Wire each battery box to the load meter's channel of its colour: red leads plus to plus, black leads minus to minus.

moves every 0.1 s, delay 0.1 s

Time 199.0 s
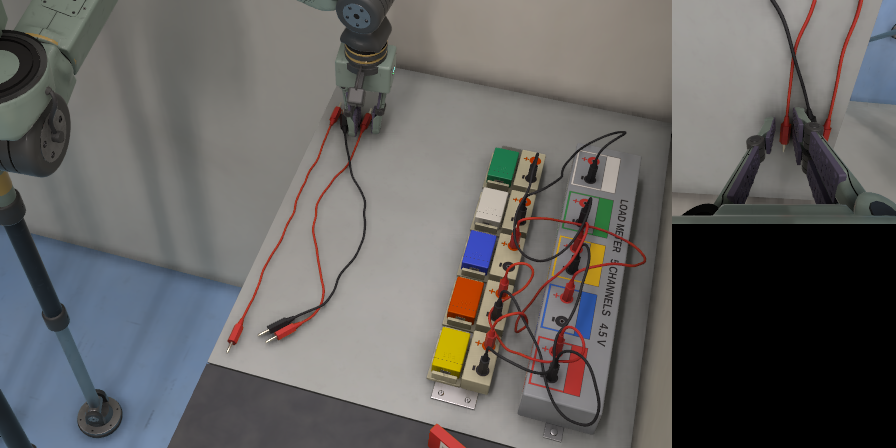C549 R506764526501600506402500521022e421685548

hold
hold
R500503500500500500488
hold
hold
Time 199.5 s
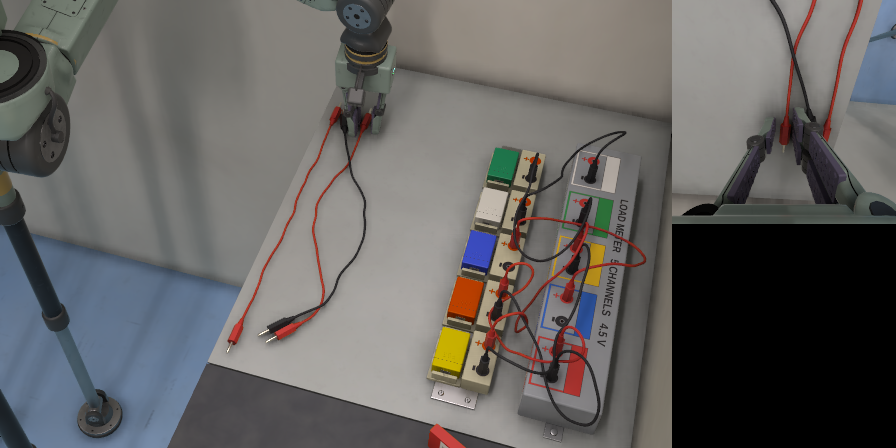C549 R506764526501600505402500521018e421685548

hold
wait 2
R501502500500500499497
hold
hold
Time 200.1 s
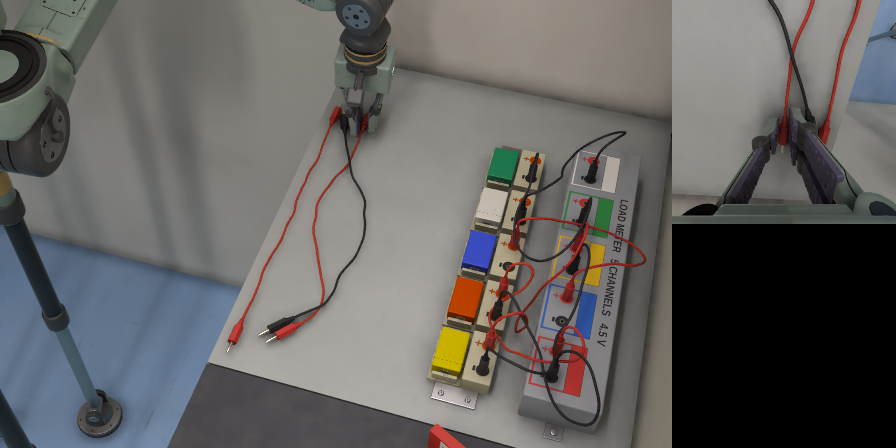C549 R506764526501600505402500521013e421685548

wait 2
R504494498497499499500
R505486496492498498500
R504479495484497496500
R502476495478496493500
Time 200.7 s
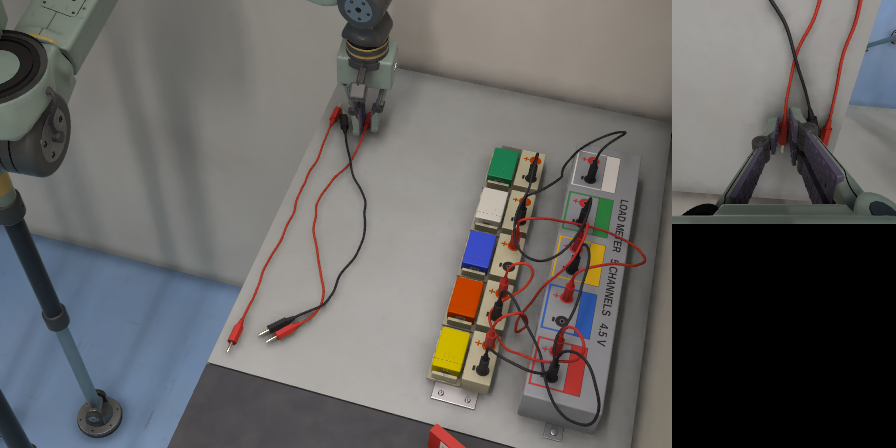C549 R508760525503600497402503519013e418687549

R501475494475494492500
R501474491474494492500
R500475488474494492500
R499476486475493491500
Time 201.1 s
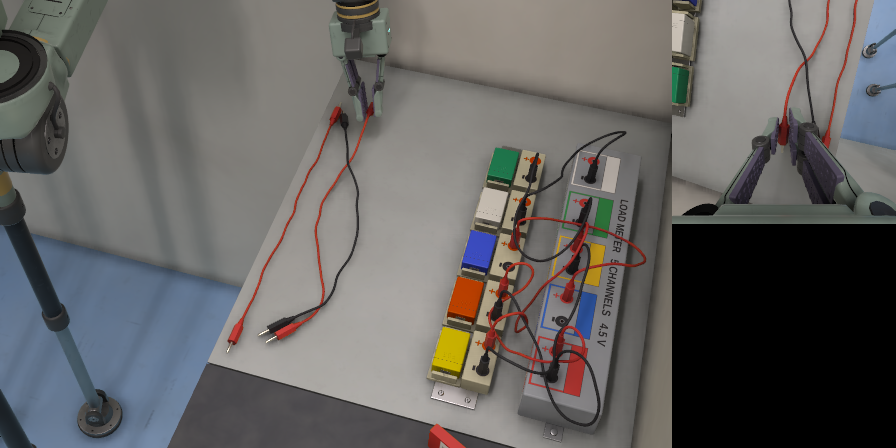C549 R508749521516591463402520507013e407697554

R500476483474490492500
R501477480474489493500
R502481477475489493500
R503483475476487494500e478532500
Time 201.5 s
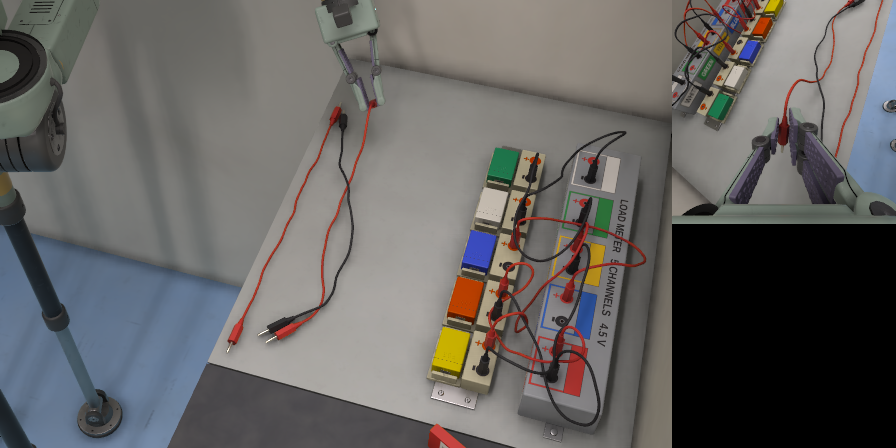C549 R508739514534569436406530483013e397711555

R506485474477486496500e480528499
R508486473476485497500
R513488473476485498500
R518488473477484499500
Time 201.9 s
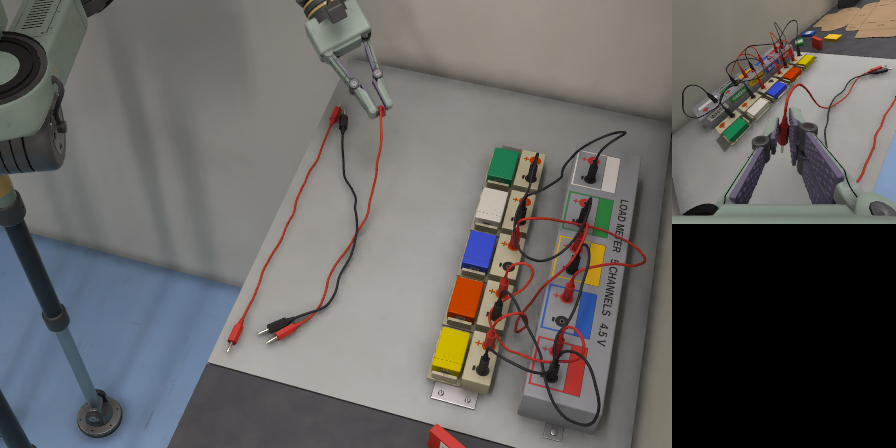C549 R511733503552543426415525454013e390723554

R526490472478483500500
R533491472479482499500
R543495473482482499500
R550500476485482498500
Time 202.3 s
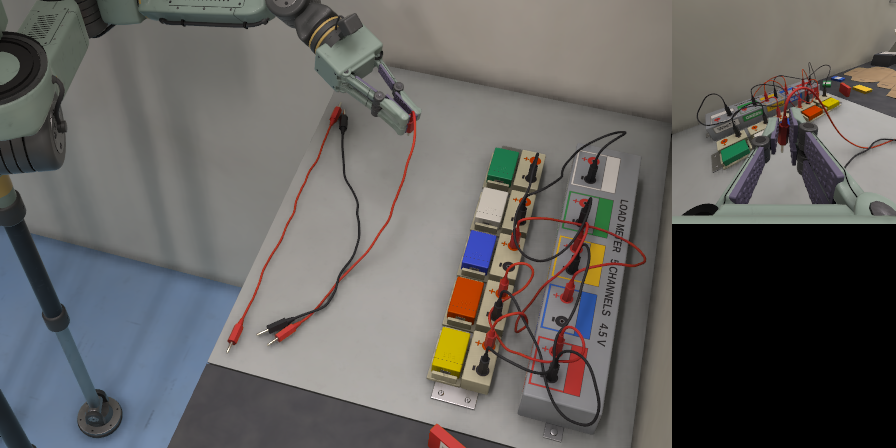C549 R524728491571519432430507429013e395728553

R553505481490483498500
R555510485494483498500
R556514488498483498500
R554516491500483498500e561446485
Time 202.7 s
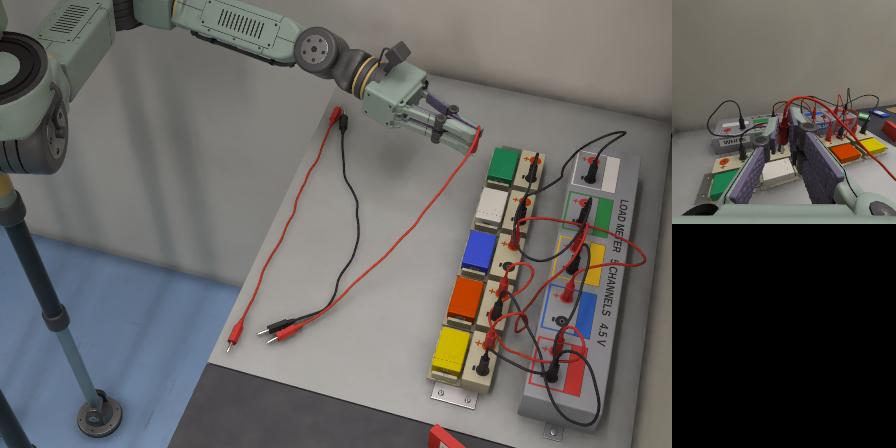C549 R547731484586509449449497414013e416714552

R551515491501483498500e563451476
R548515489503483499500e563461469
R542512489503489499500e549480472
R538510489502495500500
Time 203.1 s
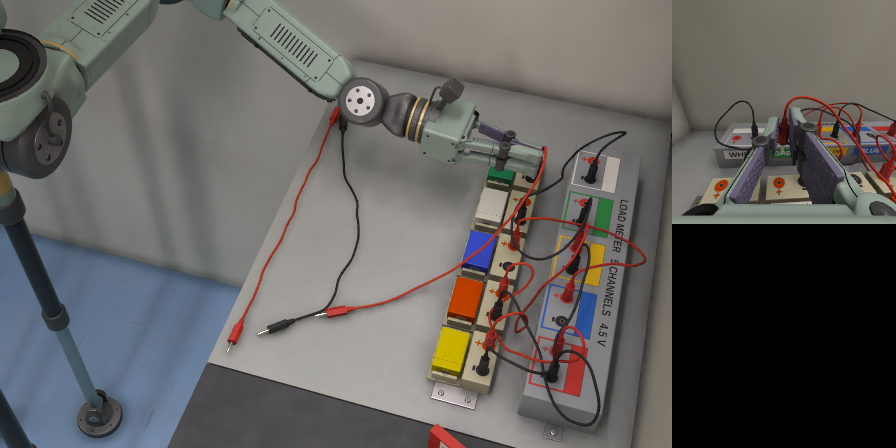C549 R567737479595507469469499405013e440701542

R532507491
R526506491
R519506494
R512506496
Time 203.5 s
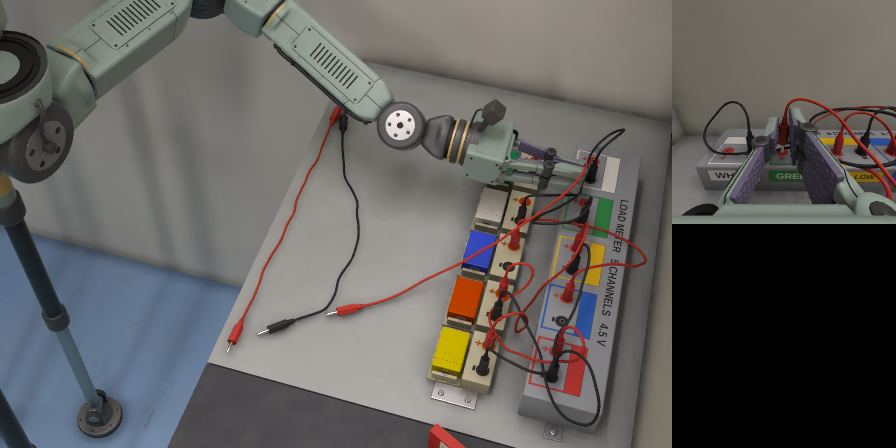C549 R580741476596507471471500404013e449705536

R506504498
hold
hold
hold
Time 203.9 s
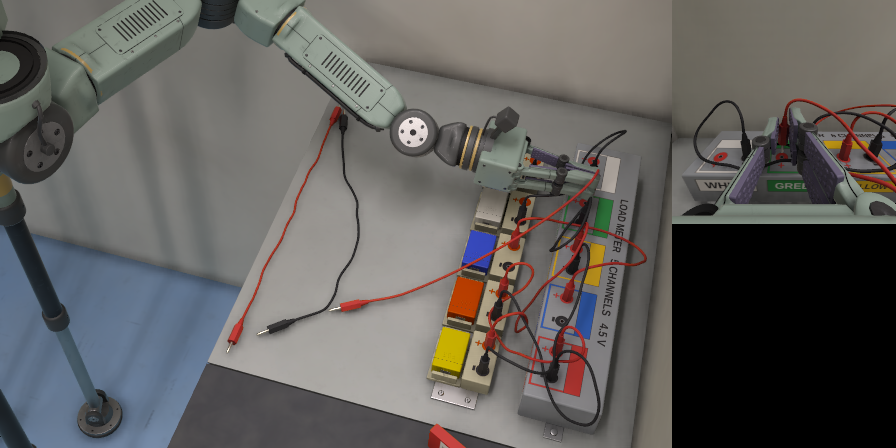C549 R582742475596507472472500404013e450706535

hold
hold
hold
R499490501
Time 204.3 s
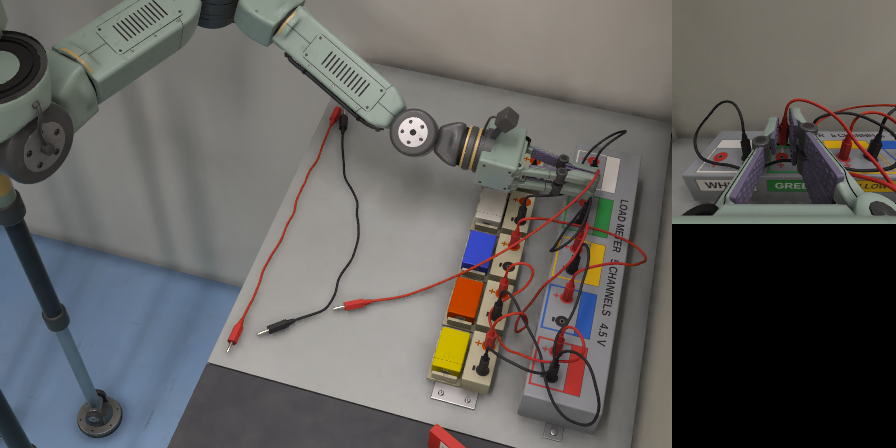C549 R582742475596507472472500404013e450706535

R498479501
R499475501
R501478500
R505488498
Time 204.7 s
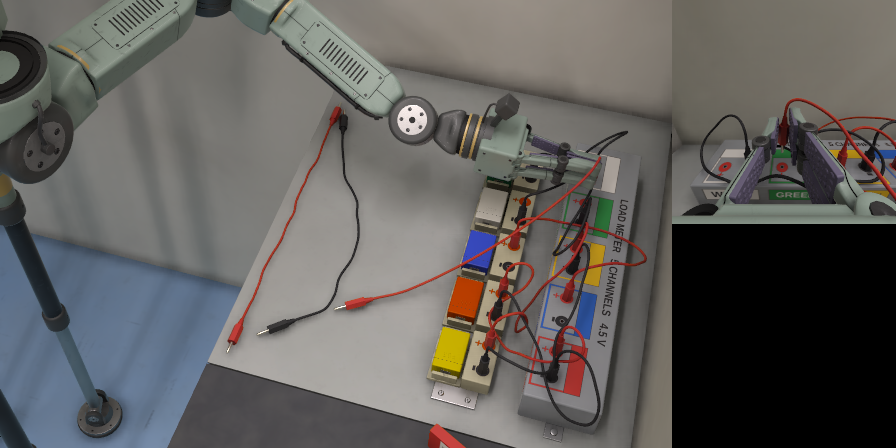C549 R582734475596507472472500404013e449698535

R507499497
R506512498
R502520501
R497521501
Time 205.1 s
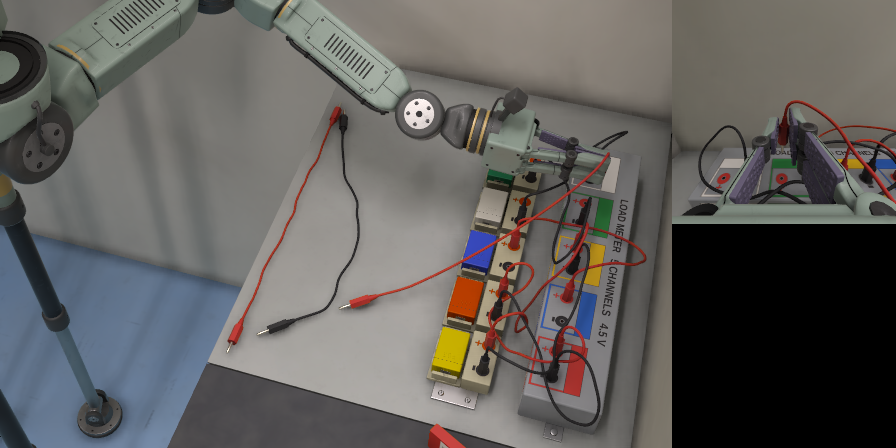C549 R584735475596507471471500404013e451702534

R495517502
R495511502
R497506501
R499502500
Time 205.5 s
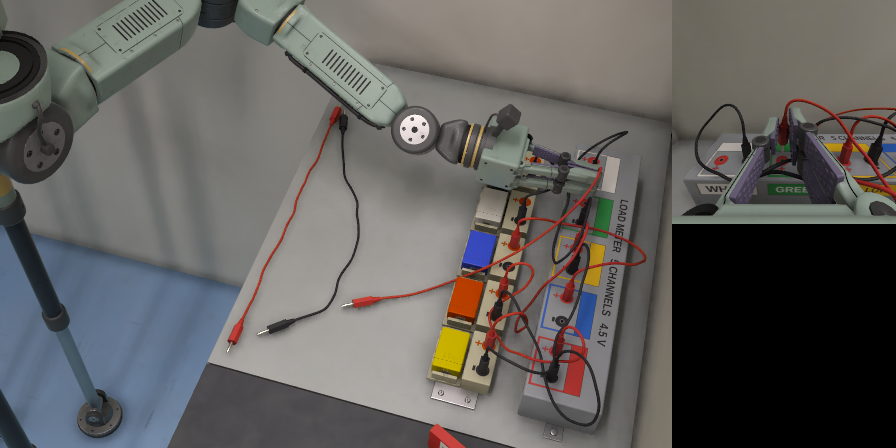C549 R582741475596507472472500404013e450706535

R499501500
hold
hold
R500503499
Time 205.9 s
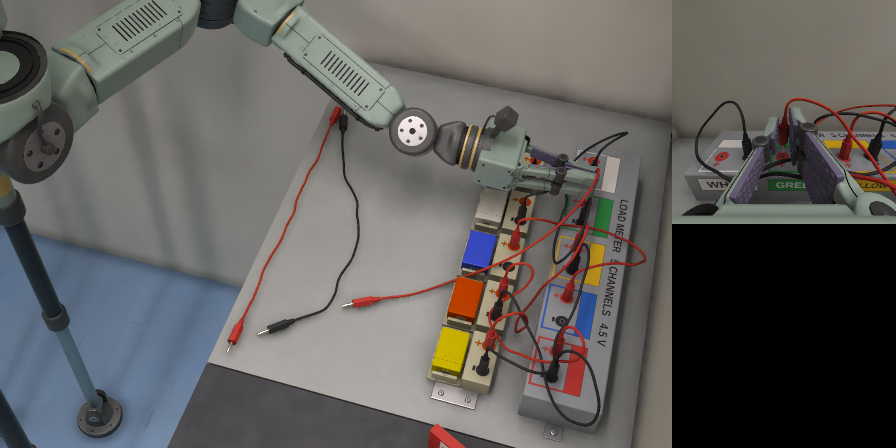C549 R582742475596507472472500404013e450706536

R500506499
R500507499
R500506500
R500505500
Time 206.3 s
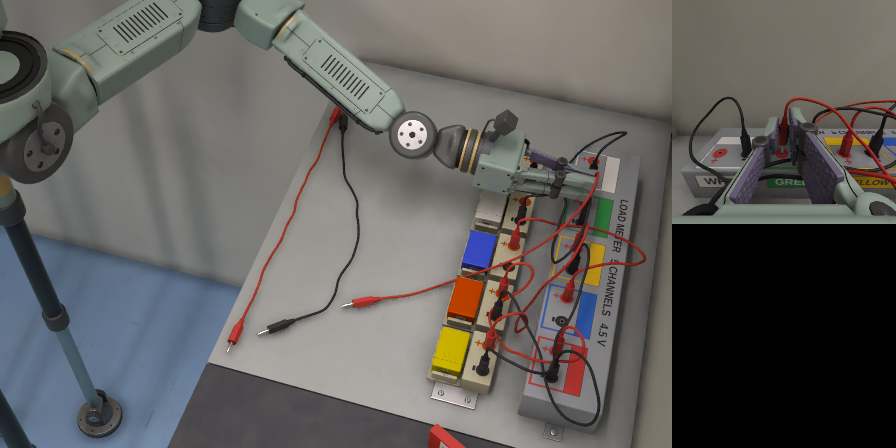C549 R582744475596507472472500404013e450708535

R500505500
R500503500
hold
hold
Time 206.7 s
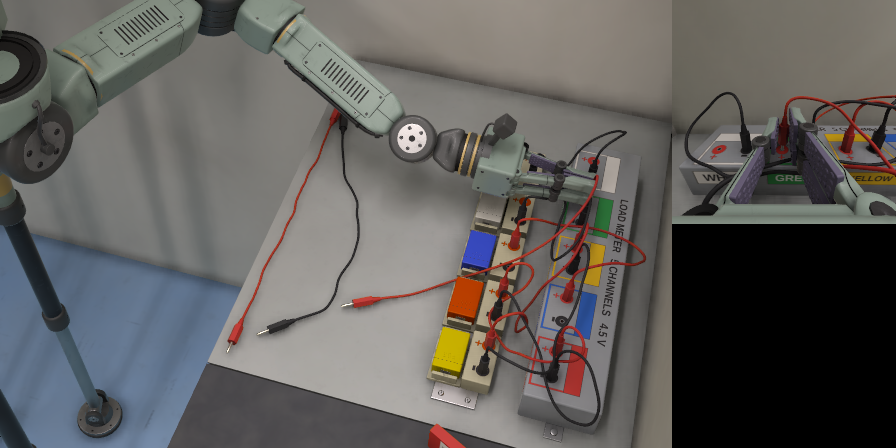C549 R582745475596507472472500404013e450709535

hold
R500507500500500500494
R500513500500500500494
R500516499500500501494
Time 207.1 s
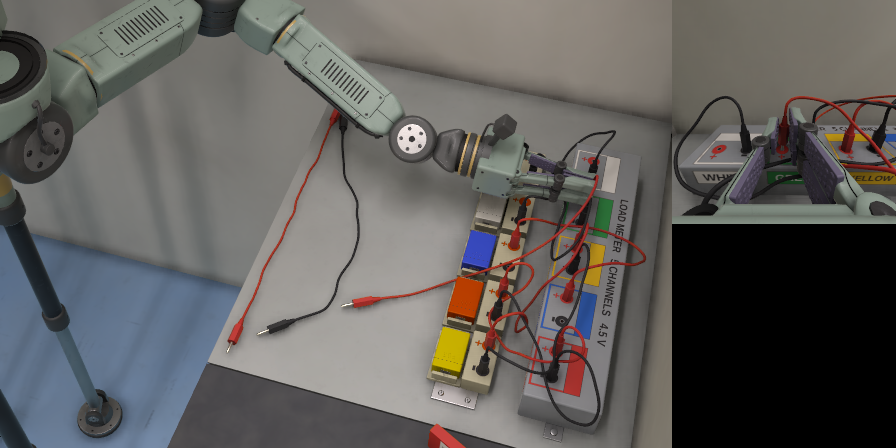C549 R582746475596506472472501404013e450712535

R500516499
R500519498
R500521498
R500521498
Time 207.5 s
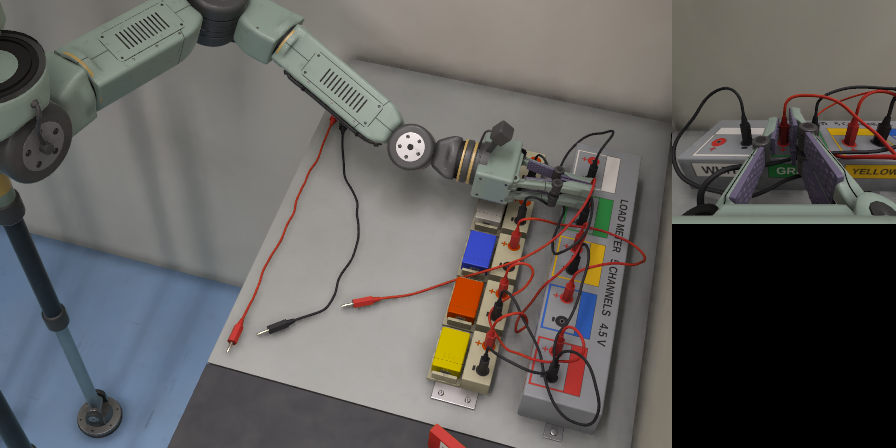C549 R582748476596504472472500404012e450716535

hold
hold
hold
R500512498e504489498
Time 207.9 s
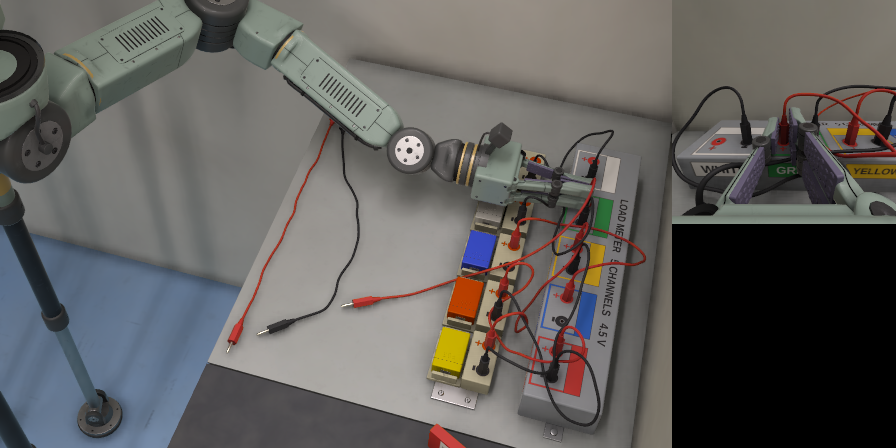C549 R582749476596503473473501404012e450717535

R500505498e503483499
R500501498e501482500
R500498498e502488499
Re500492500
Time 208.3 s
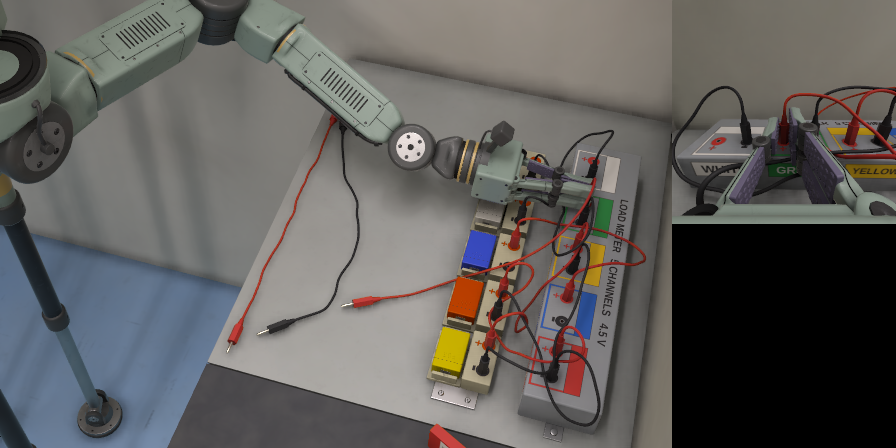C549 R582749476596507472472500404012e450712535

R499498498
hold
R499498498500501500500
hold
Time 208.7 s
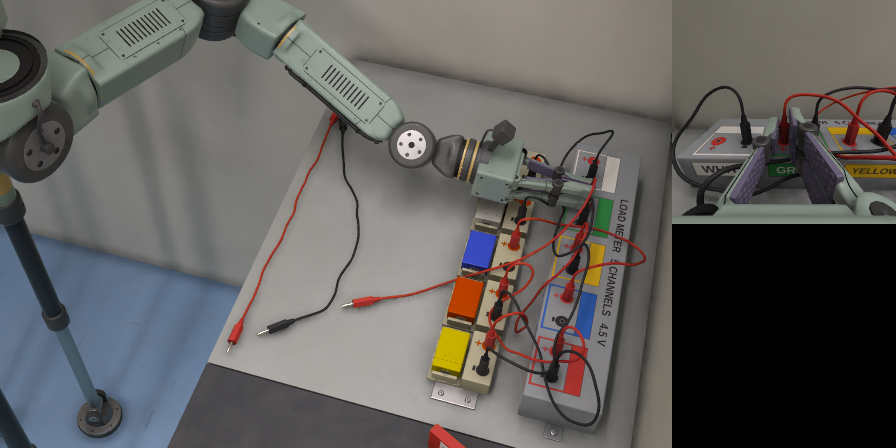C549 R582748476596507472472500404012e450712535

hold
R499498498500500500510
hold
hold
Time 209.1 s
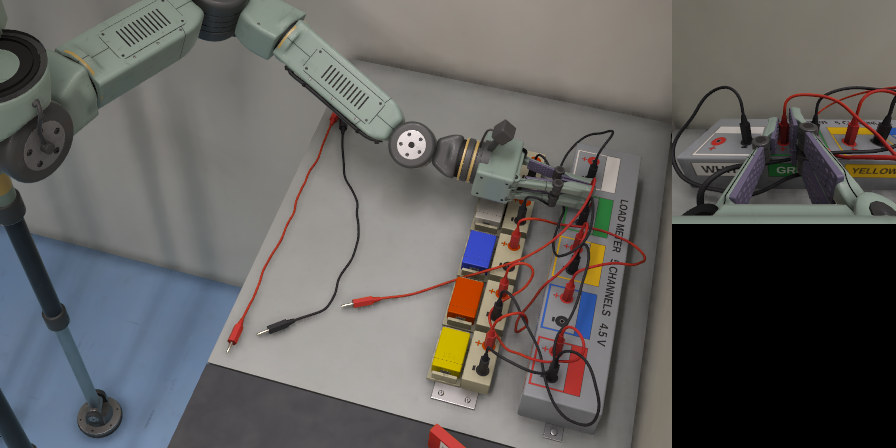C549 R582748475596507472472500404017e450711535

hold
R499499501
R494498503
R487497504
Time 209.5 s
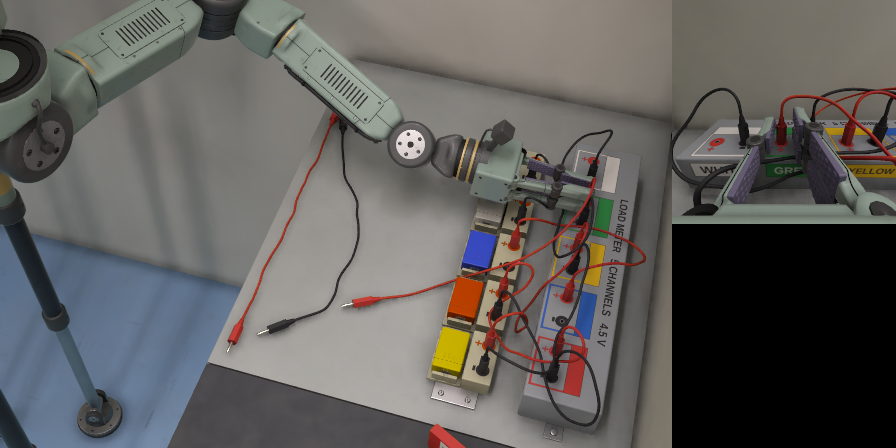C549 R581748475596507472472500404022e450711536

R481492506498498500500
R479485507496495501500
R483478505491489501500
R488474503488482502500
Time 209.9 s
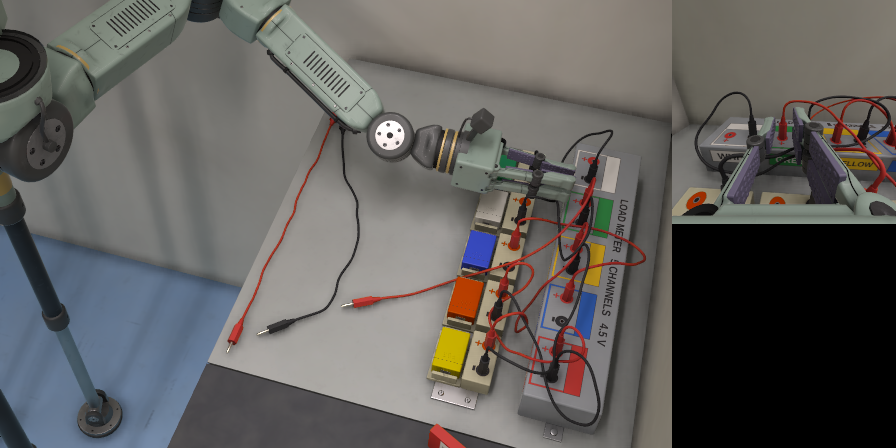C549 R573741478598506480480493402022e445703539

R488473500487478503500
R485472497487477504500e513469484
R477479492489476506500
R468489485491477509500
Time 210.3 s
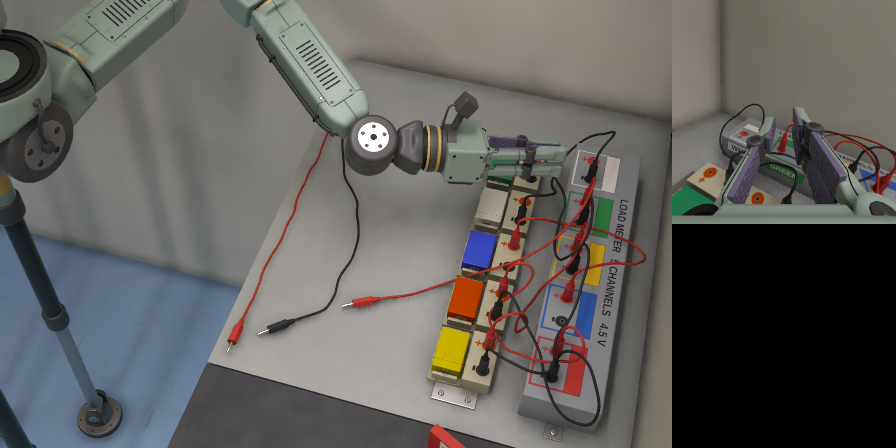C549 R566731477599511510513475404022e450690533

R460498479495483514500
R455503476498491520500
R456506477499499524500e495486499
R460507477498505525500e490493506
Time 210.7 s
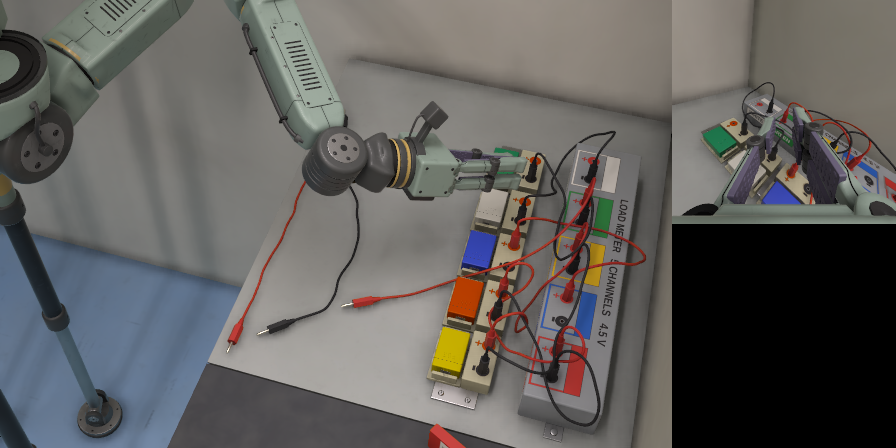C549 R548731468590537523533477408022e451683529

R464509477497509525500e489496508
R467508477497510525500e494504507
R469509478497509525500e499506503
R471511479497507526500
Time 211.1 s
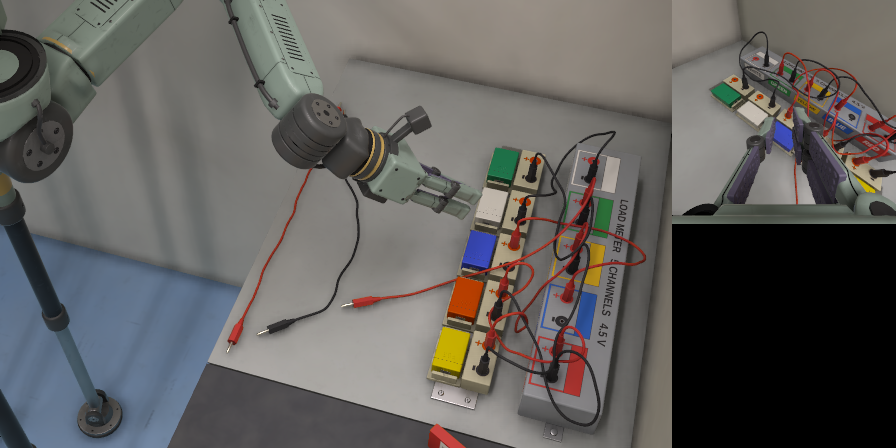C549 R533735459573567511528485405022e448683532

R471513479497506526500
R472515479497506527500
R475517480497504527500
R477519481497503527500
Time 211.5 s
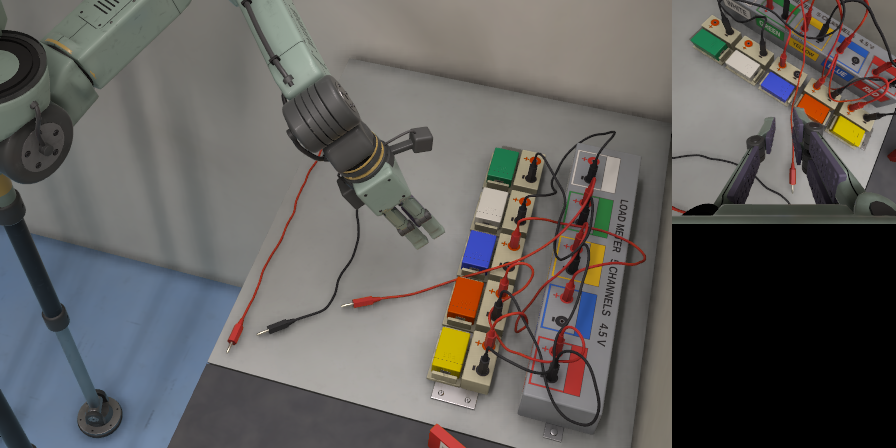C549 R521741450543590503525491404022e453684528

R478520482498503527500e521511483
R479520484498502527500e522512480
R483519487499501524500e520514482
R485518489499501521500e517517485
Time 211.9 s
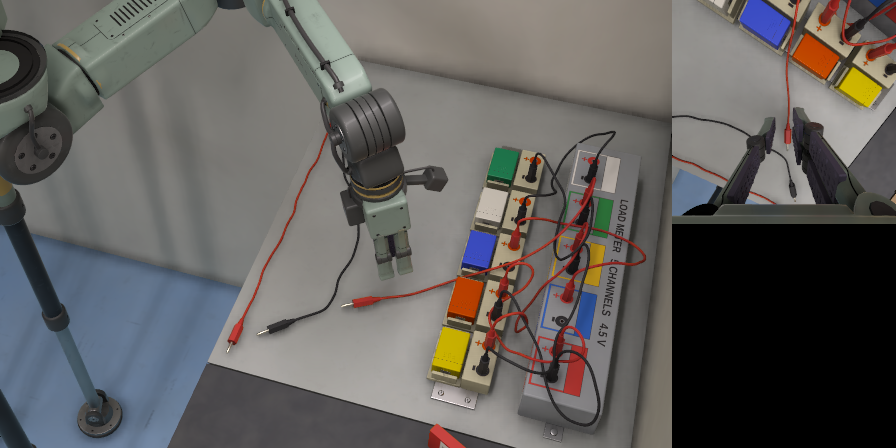C549 R513750443506600500525498403022e462689521

R488513492499501513500e511510489
R491509494e504505496
R495504497
R498502499500500500500
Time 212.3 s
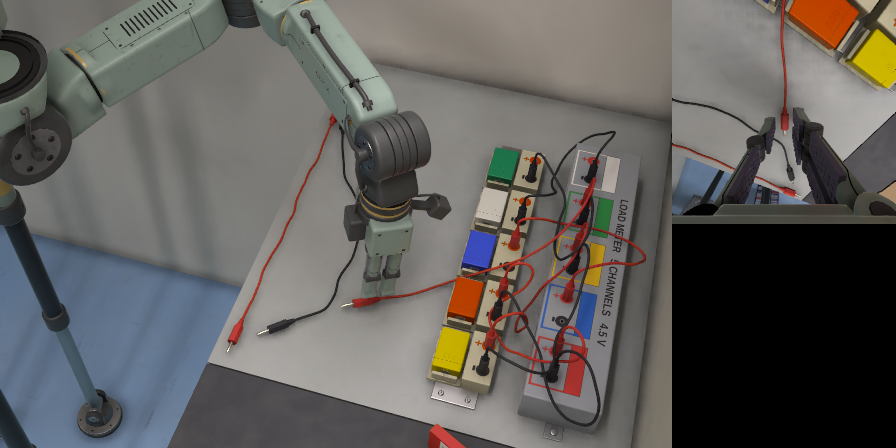C549 R509754441495600499524500403022e464692519

hold
hold
R500510499
R500520499
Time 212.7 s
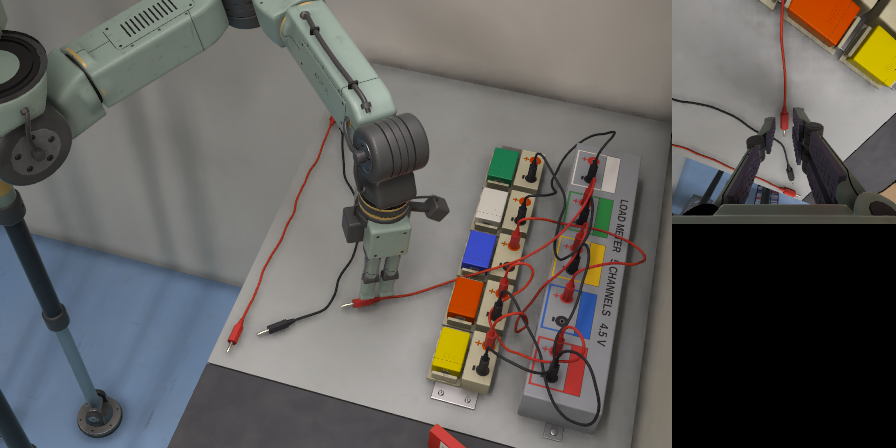C549 R509756441495600499524500403022e465693518

R500521499
R500517500
R499512500
R500508500
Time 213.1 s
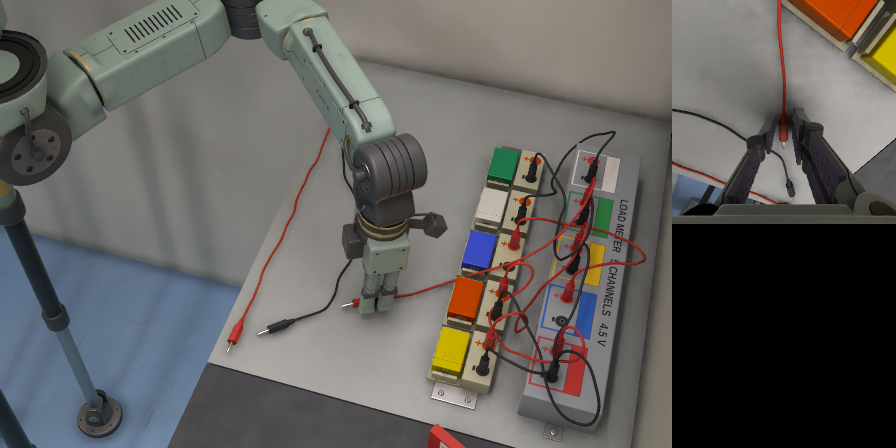C549 R508763440494600499524500403022e465698519

R501504500e500499500
hold
hold
hold
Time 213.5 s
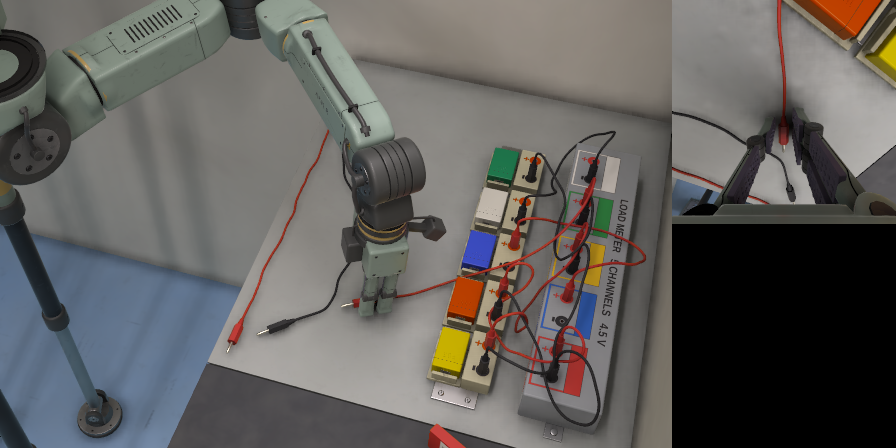C549 R508764440495600498524500403022e465697519

R500502500500499500488
hold
hold
hold
hold
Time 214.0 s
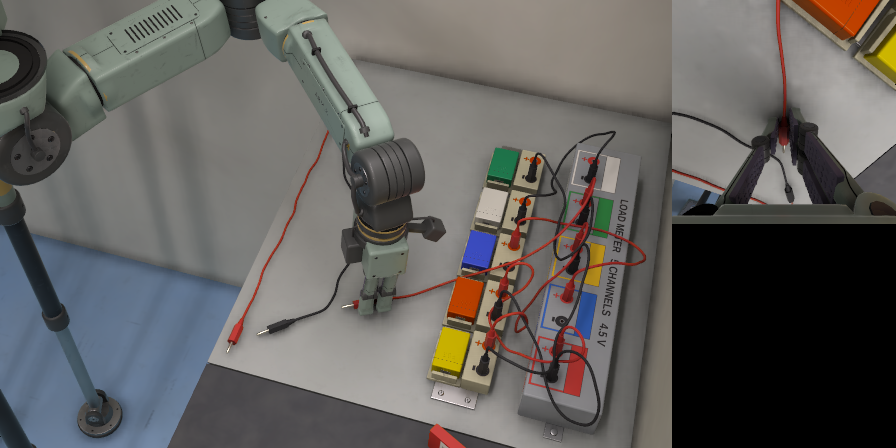C549 R509764440495600498524499403013e465697519

hold
R500502501501500500497
hold
hold
hold
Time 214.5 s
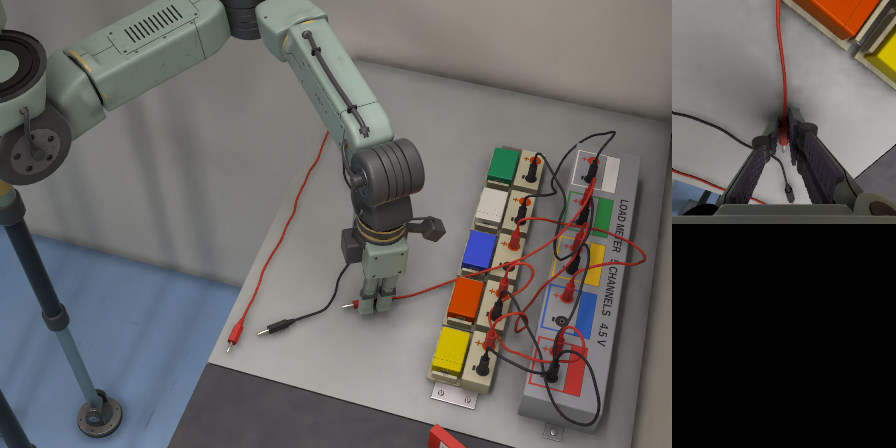C549 R509764440495600498524500403012e465697519

hold
R502495505501499499500
R504488508502498496500
R506478511503496489500
R508472513504494483500e485474511
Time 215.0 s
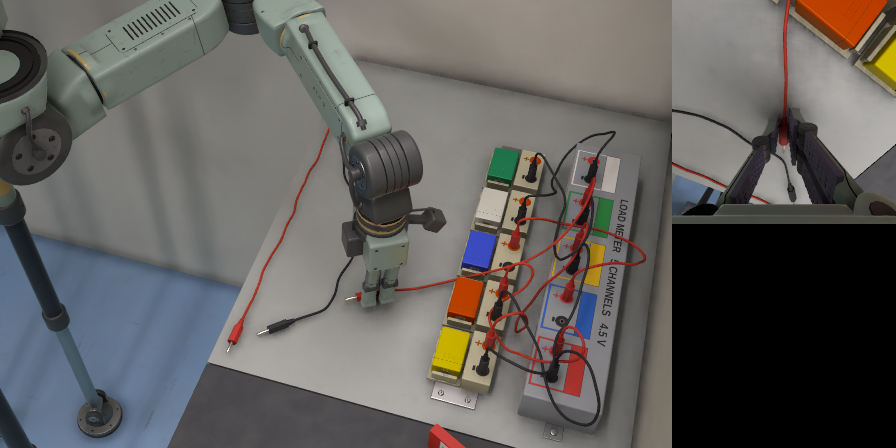C549 R510759443503600501527500404012e463694521

R510469516504492479500e480469513
R513469519504491477500e478471514
R519472526504492475500e476476515
R524476531504493475500e475483518
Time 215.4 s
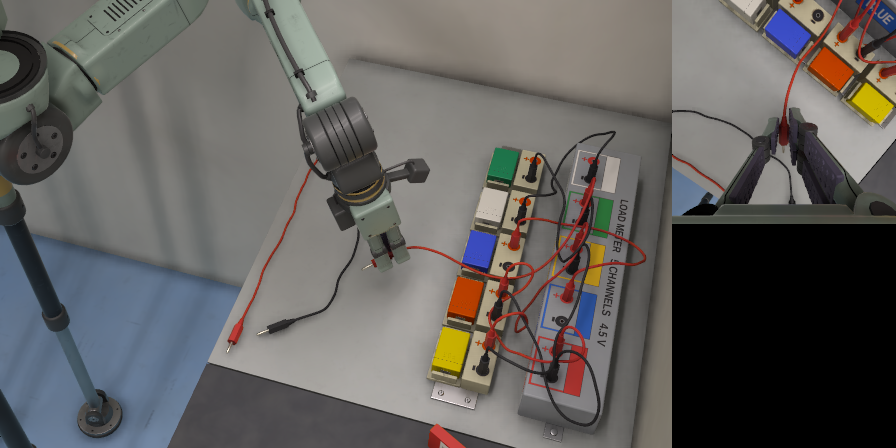C549 R516746452535593509538495408012e454682526

R527484537504496476500e474492520
R531489542504499475500e472499523
R531493545505502476500e470504525
R530493545505505477500
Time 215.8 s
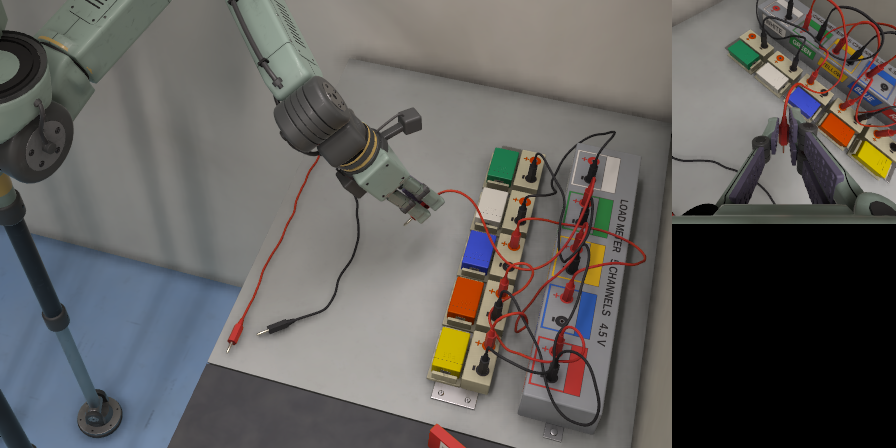C549 R528741469565574516537487408012e442680536

R529494547506509478500
R528495548506512479500
R525495548505514480500
R524496547505515479500
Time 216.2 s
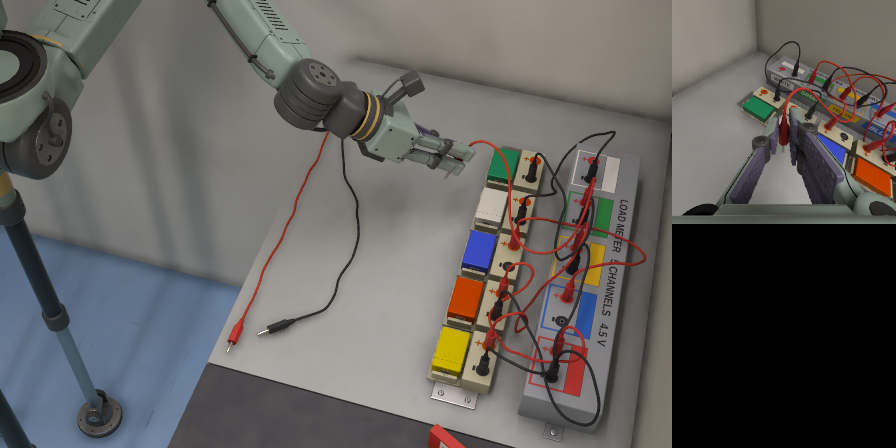C549 R540738489586550509518486403012e425690547

R525498545505517479500
R527502539505518480500
R530509527504518481500
R533516514504518482500
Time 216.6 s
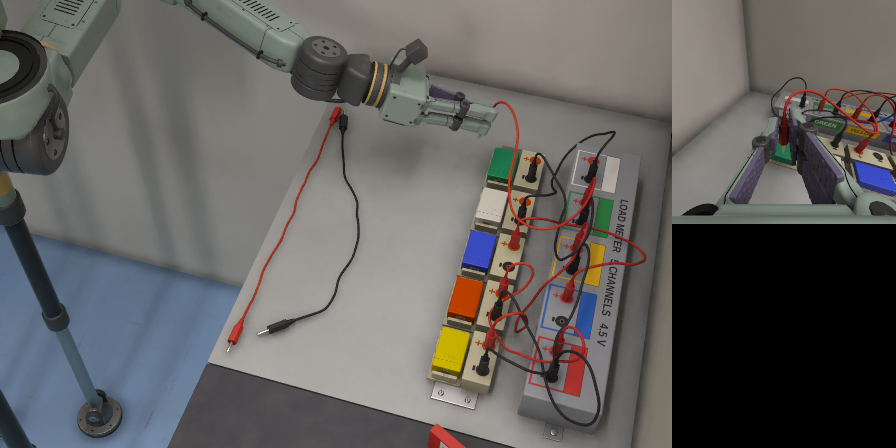C549 R551738505597523488489492401012e412711553

R532521502504515485500
R529520495503511489500
R525515492502506493500
R522511493
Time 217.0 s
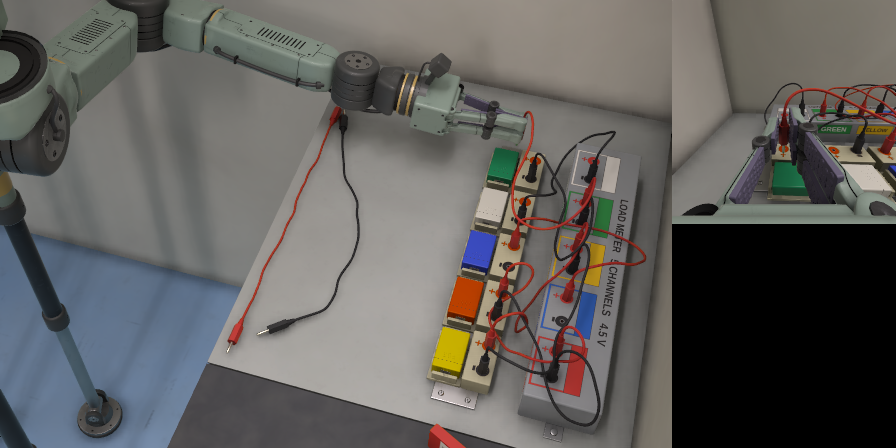C549 R563746504596508472472500404012e419733549

R517508495
R511507496
R505505498
hold
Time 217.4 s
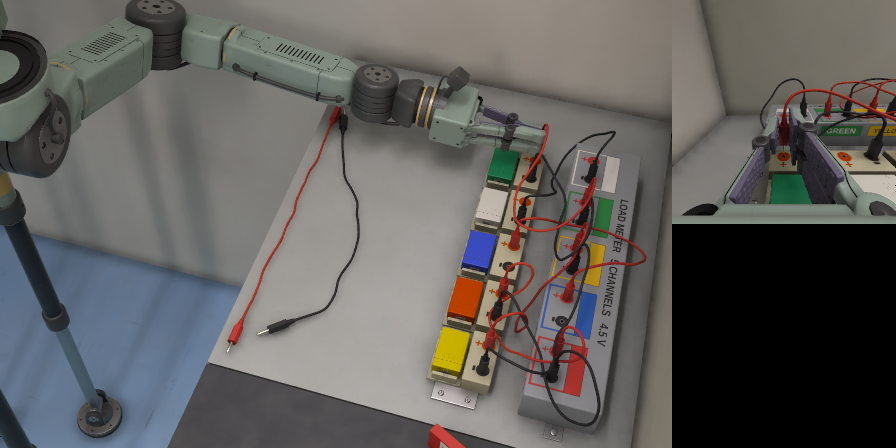C549 R569749502596507472471501404012e424736546

hold
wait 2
R500502500
R501504500
R501506500
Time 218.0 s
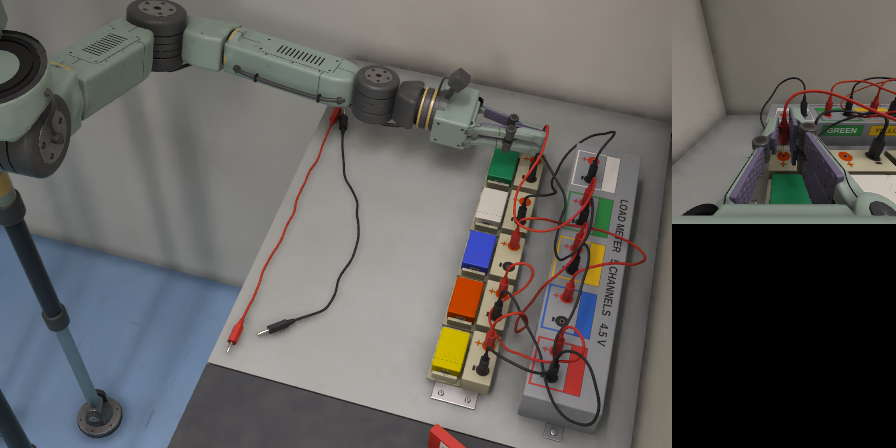C549 R569749503596507472472501404012e424737546

R500506499
R500506499
R500506500
hold
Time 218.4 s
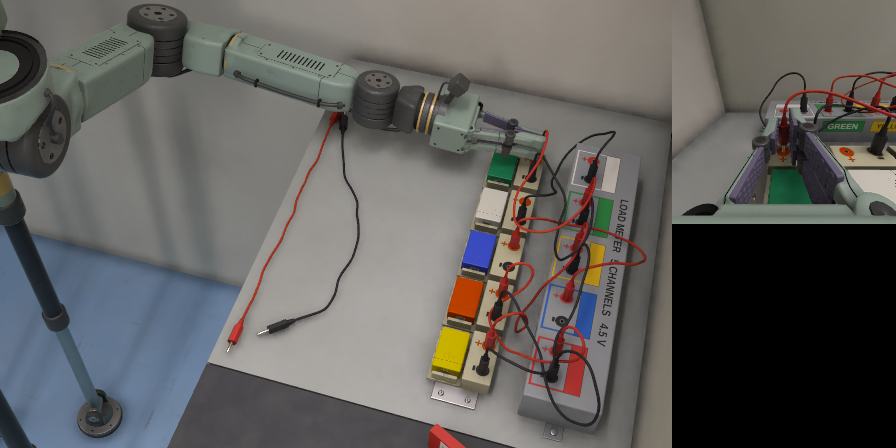C549 R569751502596507472472501404012e423739545

hold
R500507500500500501494
R500513500500500501494
R500515500500500501494
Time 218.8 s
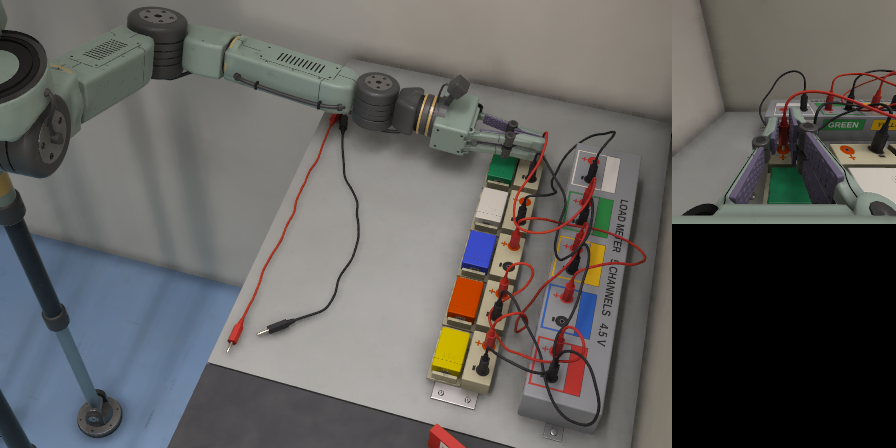C549 R569752502596507472472501404012e423741544

R501518500500500501500
R501519500
R501520500
R502521499
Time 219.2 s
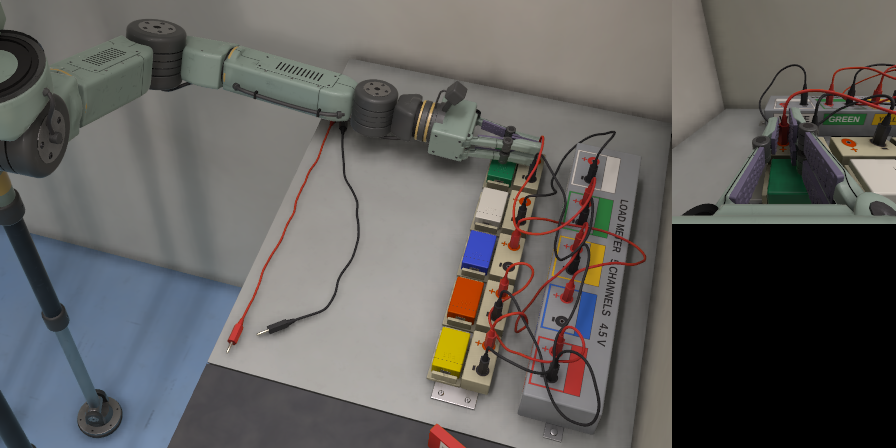C549 R568755503596505471471500404012e422746542

R502521499
hold
hold
R502512499
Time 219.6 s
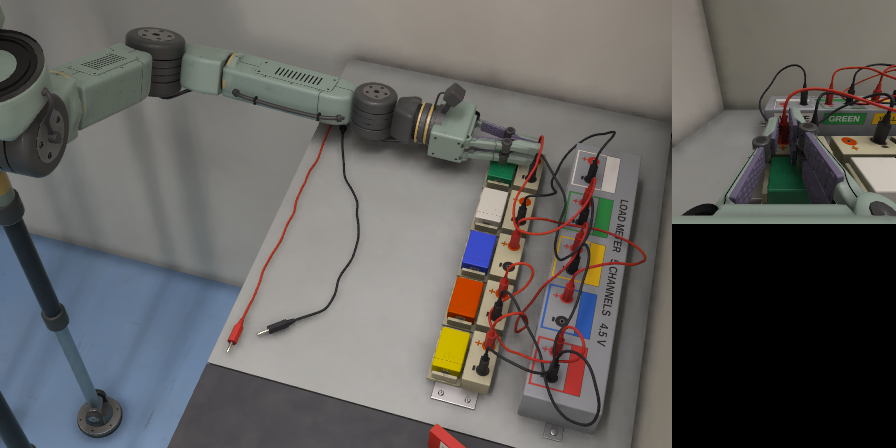C549 R568755503596504471471500404012e422747542

R502505499
R502500499
R501497499
hold
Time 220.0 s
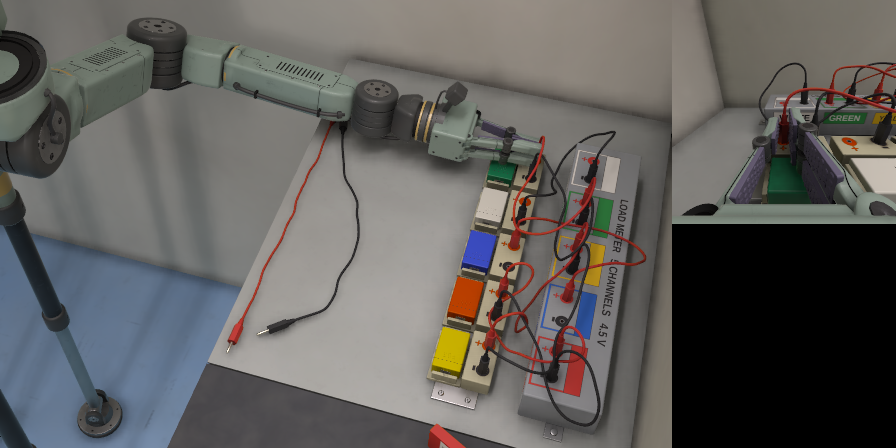C549 R568755503596507472471500404012e423742544

hold
R501497499500500500510
hold
hold
